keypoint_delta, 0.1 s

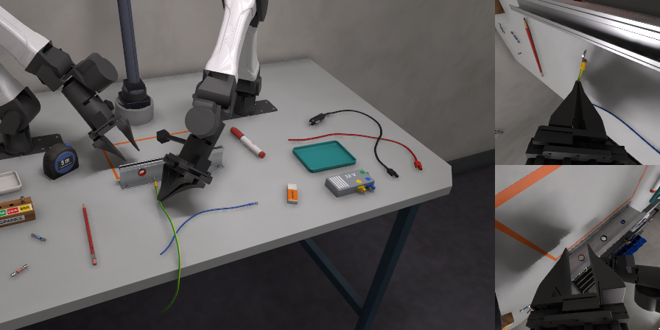R -197 697 981, 66 70 -28, 74 -54 40, 34. L -104 705 844, -37 75 -55, 78 57 26, 2. Camera 1533, 6 58 81, 99 -11 0

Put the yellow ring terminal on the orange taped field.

R500500500500500500500500500 L495502500505497494513501493
